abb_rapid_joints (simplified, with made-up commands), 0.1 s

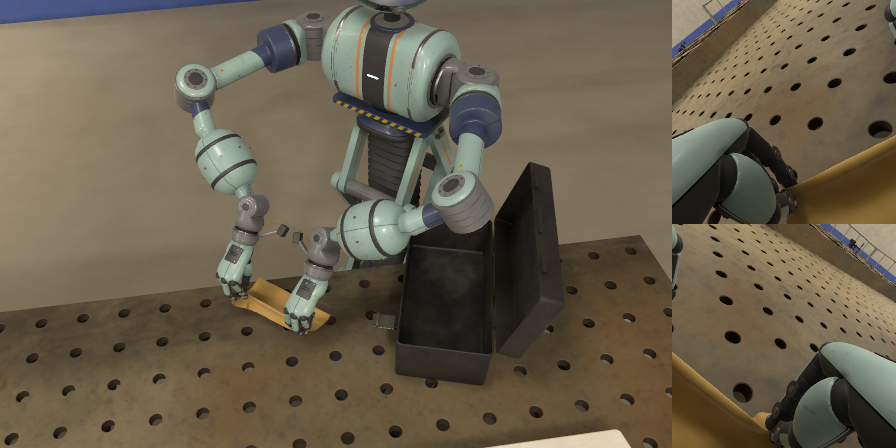R joints 91 20 -122 95 -139 53 -83, 594 -46 61, 2 1 -100, 99 10 2, 0, tips 14 39 124, 23 45 124, 6 50 126, -10 41 57. L joints 91 30 -122 102 39 -61 104, 575 124 59, 1 0 -100, -99 -11 -1, 0, tips 18 -45 121, 24 -57 126, 4 -51 124, -10 -43 56. Torso joints 467. Camera 1162 731 1212, -54 -45 -71, -61 79 -4
T_ROB_R: MoveAbsJ [90.8,20.3,-121.7,94.7,-139.2,53.1,-83.4], v10, fine, tool0;
T_ROB_R: g_MoveTo 0.0;
T_ROB_R: Set_thumb [13.9,39.2,124.4];
T_ROB_R: Set_index [23.1,44.7,123.8];
T_ROB_R: Set_middle [5.9,49.7,125.8];
T_ROB_R: Set_ring [-10.2,41.3,57.4];
T_ROB_L: MoveAbsJ [90.7,29.9,-122.0,102.4,38.5,-60.5,103.8], v10, fine, tool0;
T_ROB_L: g_MoveTo 0.0;
T_ROB_L: Set_thumb [17.7,-45.4,121.2];
T_ROB_L: Set_index [24.0,-56.9,125.6];
T_ROB_L: Set_middle [4.0,-50.8,123.7];
T_ROB_L: Set_ring [-9.9,-42.7,55.7];
Set_torso [466.6];

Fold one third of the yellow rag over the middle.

T_ROB_R: MoveAbsJ [90.8,20.4,-121.7,94.8,-139.3,53.2,-83.3], v10, fine, tool0;
T_ROB_R: g_MoveTo 0.2;
T_ROB_R: Set_thumb [18.7,70.6,108.9];
T_ROB_R: Set_index [18.4,32.9,118.0];
T_ROB_R: Set_middle [4.5,33.7,116.1];
T_ROB_R: Set_ring [-10.2,42.2,56.2];
T_ROB_L: MoveAbsJ [90.7,30.0,-122.0,102.6,38.5,-60.6,103.9], v20, fine, tool0;
T_ROB_L: Set_thumb [18.6,-66.2,111.1];
T_ROB_L: Set_index [20.4,-42.2,119.0];
T_ROB_L: Set_middle [4.9,-39.3,117.4];
T_ROB_L: Set_ring [-9.9,-42.1,56.2];
